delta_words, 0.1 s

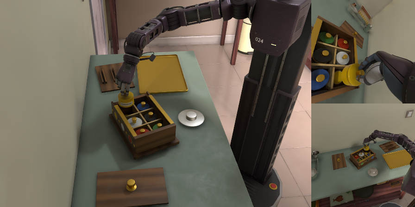R -113 752 1023, -18 98 5, -23 0 -97, 15, tips 12 25 105, 20 51 105, 6 54 105, -8 34 52, -18 33 46. Base. Camera 914, 0 62 78, 100 -1 0

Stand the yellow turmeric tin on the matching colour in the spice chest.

R up 1 away 1 close 15t500503499i499499500m499497499r500501500l500500500 B500500500
